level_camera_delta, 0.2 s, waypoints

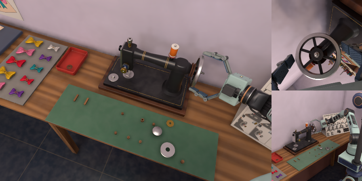R 275 565 466, -66 26 70, -17 86 -48, 138. Base. Camera 750, 5 84 54, 100 -6 0

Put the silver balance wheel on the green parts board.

R499500500
